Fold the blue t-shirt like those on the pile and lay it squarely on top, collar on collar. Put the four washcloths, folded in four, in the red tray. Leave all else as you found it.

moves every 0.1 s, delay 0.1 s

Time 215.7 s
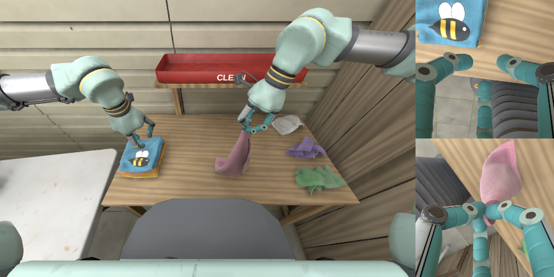C548 R530575329474597500588524541000t500493642i504507642m491498642e609522300 L441593333500598517577489563033t500525646i521488647m479488647e377534292 E500548

R500471499e499472502 L500471498e501472501
R501470499e499472501 L500470499e501471501
R501471499e499473501 L500471499e501473502
R501473498e499474501 L500473499e501474502
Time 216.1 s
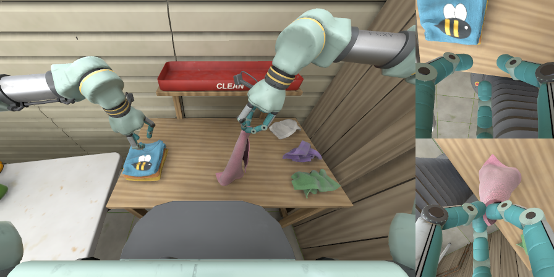C548 R530575329474597500588524541000t500493642i504507642m491498642e609523300 L440593333500598517577489562033t500525646i521488647m479488647e377534292 E500548

R500478499e500477502 L501478499e501477503
R500486499 L501485499e500484502
hold
hold
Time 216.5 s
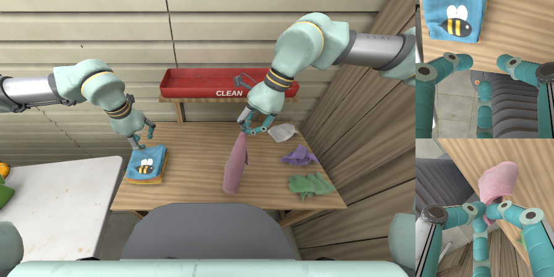C548 R530577329474597500588524541000t500493642i504507642m491498642e609523300 L441595333500598518577489562033t500525646i521488647m479488647e377534292 E500548

hold
L500498499
hold
hold
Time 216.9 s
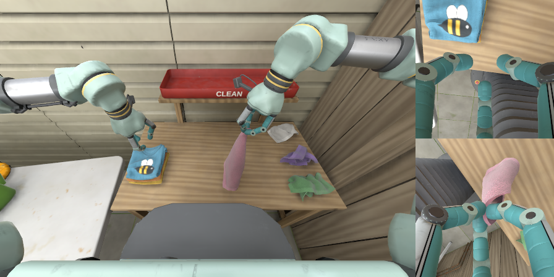C548 R530577329474597500588524541000t500493642i504507642m491498642e609523300 L441595333500598517577489562033t500525646i521488647m479488647e377534292 E500548

hold
hold
hold
hold
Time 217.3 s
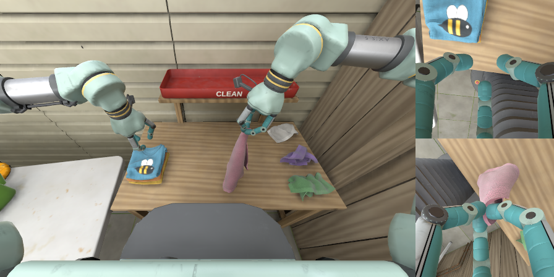C548 R530577329474597500588524541000t500493642i504507642m491498642e609523300 L441595333500598517577489562033t500525646i521488647m479488647e377534292 E500548

hold
R501498499500502500500 L502499498500500499500
R502497499499505500500 L505500497501500497500t500502500i502499500m499499500
R503496500498510500500 L509502496501501495500
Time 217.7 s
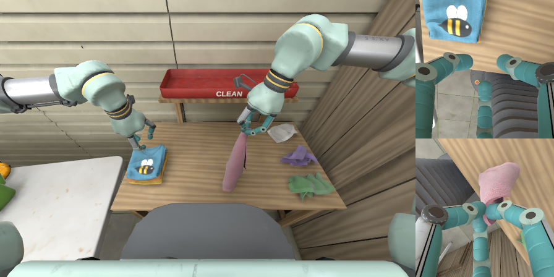C548 R530577329474597500589524540000t500493642i504507642m491498642e609523300 L441595333501598517577488562033t500525646i521488647m479488647e377534292 E500548

R503495501497514500500 L512503496502501494500t500502500i502499500m498499500
R504495502496519500500 L516505496502502492500m498499500
R504495503496522501500 L518507495503502490500t500502500i502499500m498499500
R505495503496524501500 L519507495503502489500
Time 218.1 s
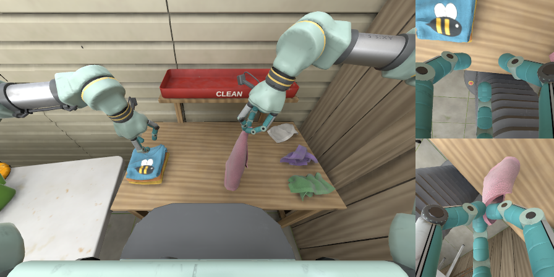C548 R531576330474597501594525524000t500493642i504507642m492498642e610522299 L445596332508598519577482561037t500527646i523487647m477487647e376536292 E500548

R505494503495524501500 L520507494503502489500t500502500i502499500m498499500
R505494503495524500500 L520507494503502489500
R505494504495524500500 L520507494503502489500t500502500i502499500m498499500
R505494504495524500500 L520507494503501489500
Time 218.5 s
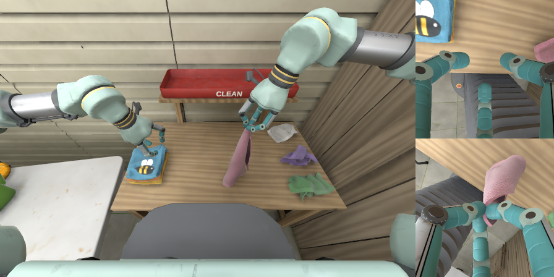C548 R533574331474596503596526497000t500493643i504506642m491498642e611522299 L452599331520595522575471559042t500529646i525486647m475486647e375541291 E500548

R505494504495524501500 L520507494503502489500t500503500i502499500m498499500
R505494503495524501500 L520507494503502489500t500502500m498499500
R505494503495524501500 L520507494502502489500t500502500i502499500m498499500
R505494503495524500500 L520508494502502489500m498499500
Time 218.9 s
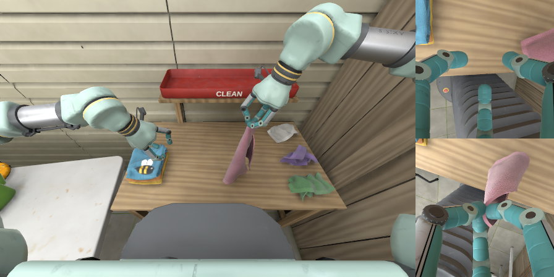C548 R534573333474596504592526470000t500493643i504506642m491498642e612522298 L458602329532592524572460556046t500532646i527485647m473485647e374547291 E500548

R505494503495525500500 L520508495503502489500t500502500i502498500m498499500
R505494503495525500500 L520508495503502489500
R505495503495525500500 L520508495503501489500t500503500i502499500m498499500
R505495503495524501500 L520507494503501489500t500502500
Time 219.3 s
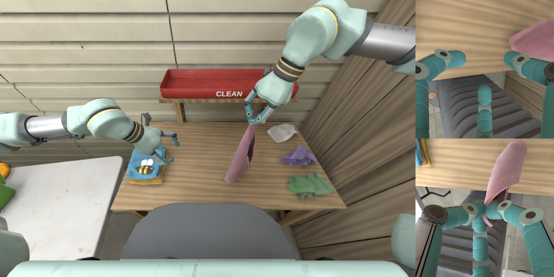C548 R536572335475597506580524445000t500493643i504506642m491498642e612521297 L465604328543586526568450553051t500534646i529483647m471483647e373552290 E500548

R505495503495524501500 L520507494503502489500t500502500i502499500m498499500
R505494503495524501500 L520508494503502489500
R505494504495524500500e498496500 L520508495503502489500t500502500i502499500m498499500
R505494504495524500500e497494500 L520508494503502489500
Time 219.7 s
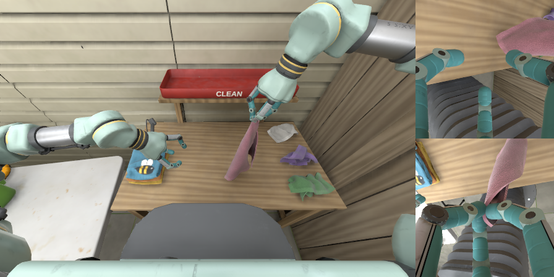C548 R537570336476597507562521424000t500493643i504506642m491497642e612521297 L472607327554580528562440551055t500536646i531482647m469482647e373558290 E500548

R505494504495524500500 L520508494503502489500t500502500i502499500m498499500
R505494503495524501500 L520508494503502489500m498499500
R505494503495524501500 L521508494502502489500t500502500i502499500m498498500
R505495503495524501500 L521508494503502489500i502499500m498499500e505520500
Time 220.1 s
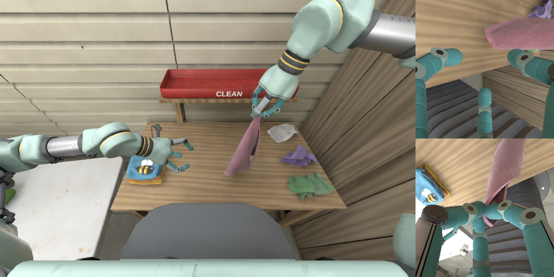C548 R539569338477597507539516409000t500493643i504506642m491497642e612520296 L478610325564572529556432547059t500538646i533481647m467481647e373565289 E500548

R505494503495524500500 L521508495503502489500t500503500i502498500m498499500
R505494504495525500500 L520508494503502489500t500502500i502499500
R505494503495525500500 L520508495503502489500t500502500i502499500m498499500
R505494503495525500500 L520508495503501489500
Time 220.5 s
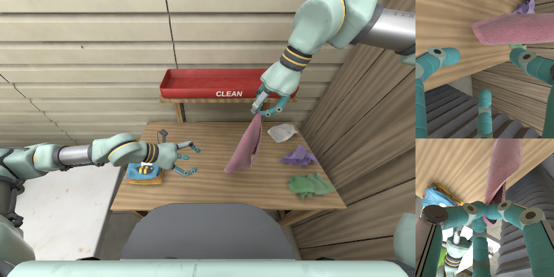C548 R540567339479597508513511401000t500493643i504506642m491497642e611519296 L485612324573562529548424544064t500540646i535480647m465480647e375572289 E500548

R504495503495524501500 L520508495503501489500t500502500i502499500m498499500
R504495503495522501500 L519507495502501490500
R504495503495520501500 L517506495502501491500m499499500
R503496502496516500500 L513505496502501493500
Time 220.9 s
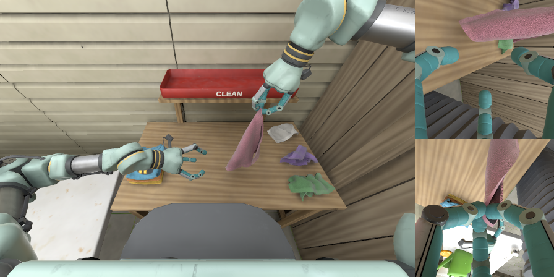C548 R542566341480598507487505401000t500493643i503506642m491497642e611518296 L492615323580553530539418541068t500542646i536479647m464479647e377580287 E500548

R502496501498512500500t500524482 L510504496502501494500
R501497500499507500500
hold
hold
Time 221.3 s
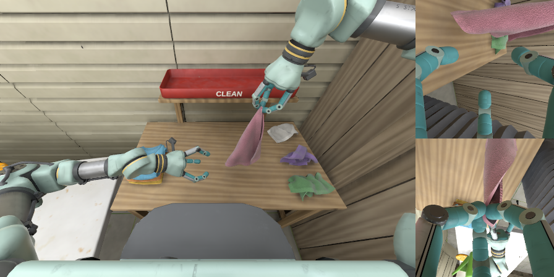C548 R543565341481598507474502404000t500493643i503506642m491497642e611518297 L495616322583547530534415540068t500542646i537479647m464479647e378586286 E500548

hold
hold
hold
hold
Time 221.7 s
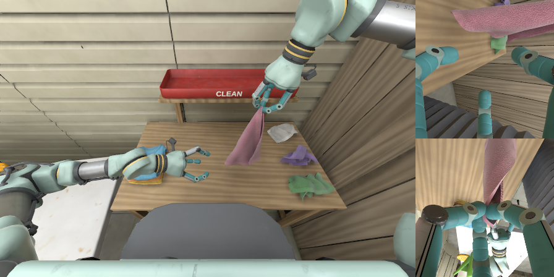C548 R543565342481598507473502404000t500493643i503506642m491497642e611518297 L495616322583547530534415539068t500542646i537479647m464479647e378586286 E500548

hold
R500499498
hold
hold
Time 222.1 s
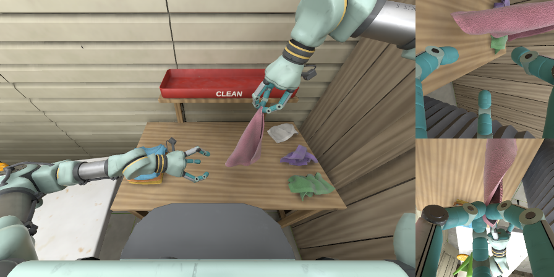C548 R543565341481598507473502404000t500493643i503506642m491497642e611518297 L495616322583547530534415539068t500542646i537479647m464479647e378586286 E500548

hold
hold
hold
hold
R500499499500503500500
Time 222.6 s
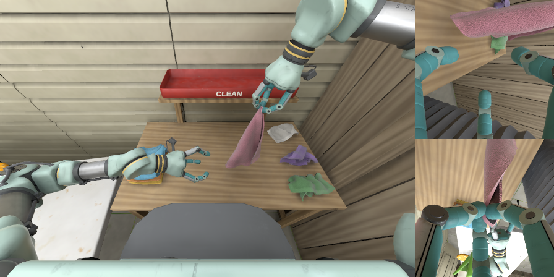C548 R543565341481598507473502404000t500493643i503506642m491497642e611518296 L495616322583547530534415539068t500542646i537479647m464479647e378586286 E500548

R500499499500506500500
R500499499500510499500
R500499498500514499500
R500498498500518499500
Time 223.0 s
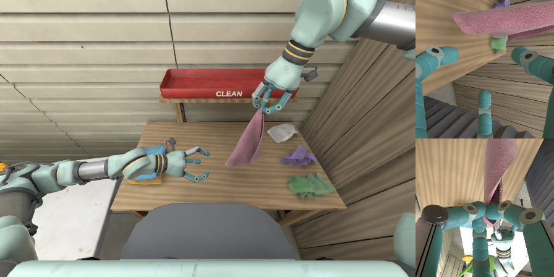C548 R543565342482598508467502406000t500493643i503506642m491497642e611518296 L495616322583547530534415539068t500542646i537479647m464479647e378586286 E500548

R500498498501521499500
R499498498501523499500
R499499498501524499500
R499499498500524499500
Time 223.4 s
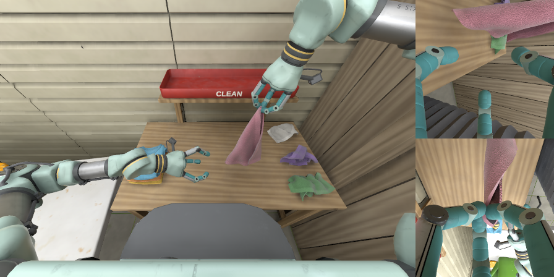C548 R543565341485598513446503416000t500493643i503506642m491497642e610517296 L495616322583547530534415539068t500542646i537479647m464479647e378586286 E500548

R500499499500524500500
R500499499500524500500e494494502
R500499499501524499500
R499498498501524499500
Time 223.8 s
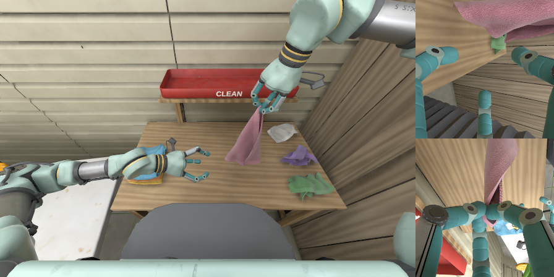C548 R543566341490598516426503433000t500493643i503506642m491497642e609516297 L495616322583547530534415539068t500542646i537479647m464479647e378586286 E500548

R499498498501524499500
R499499498500524499500
R500499499500524499500
R500499499500524499500 L501499499
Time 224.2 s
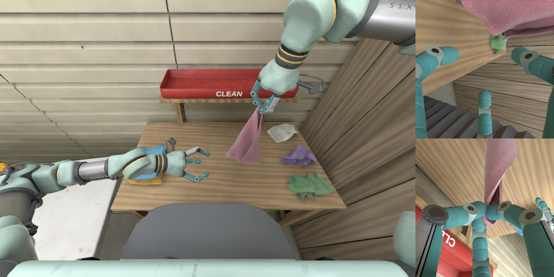C548 R543566342496598519411505455000t500493643i503506642m491497642e607514297 L495616322583547530534415539068t500542646i537479647m464479647e378586286 E500548

R500499499501524499500
R499499498501523499500
R499499498501523499500
R500499498500524499500
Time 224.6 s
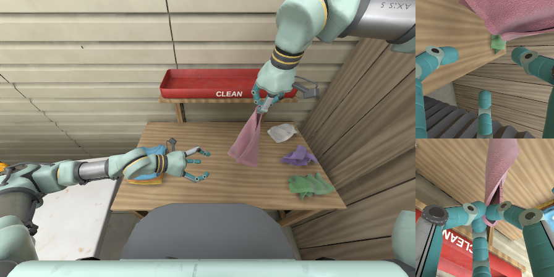C548 R543566341502598520402506480000t500493643i503506642m491497642e605513299 L495617322583547530534415539068t500542646i537479647m464479647e378586286 E500548

R500499499500524499500
R500499499500522499500
R500499499501519499500
R500498499501516500500
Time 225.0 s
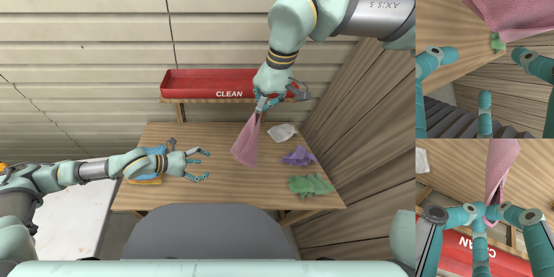C548 R543566342508598518400507506000t500493643i502507642m491497642e602512300 L495617322583547530534415540068t500542646i537479647m464479647e378586286 E500548

R500498498501512500500
hold
R500499498
R500499499500501500500
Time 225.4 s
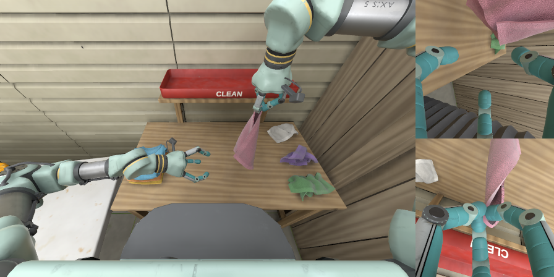C548 R543566341510598518402507519000t500494642i502507642m491496642e601511301 L495617322583547530534415539068t500542646i537479647m464479647e378586286 E500548

hold
hold
hold
hold
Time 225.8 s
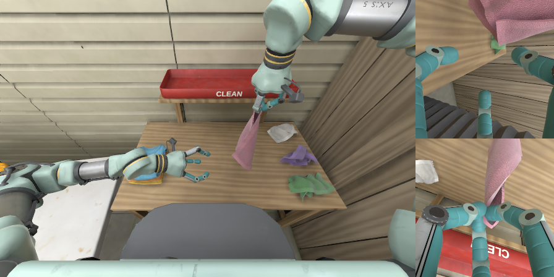C548 R543566341511598518402507519000t500494642i502507641m491496642e600511301 L495617322583547530534415539068t500542646i537479647m464479647e378586286 E500548

hold
hold
hold
hold
